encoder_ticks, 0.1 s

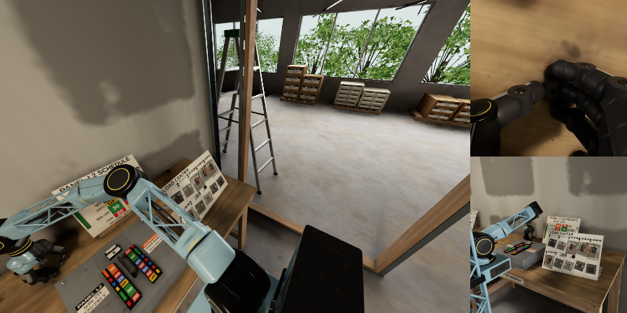R joints 7 74 63 69 -64 72 -47, 839 315 24, 0 0 -100, -18 98 0, 18, tips 0 -17 173, 30 13 175, 0 24 179, -30 13 175. Torso joints 526. Base. Camera -13 128 836, 44 -70 -56, -84 -53 0
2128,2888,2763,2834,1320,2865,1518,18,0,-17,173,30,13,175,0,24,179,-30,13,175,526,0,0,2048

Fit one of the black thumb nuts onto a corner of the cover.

2131,2879,2766,2841,1324,2869,1514,3,0,-2,167,30,9,174,0,5,173,-30,9,174,526,0,0,2048
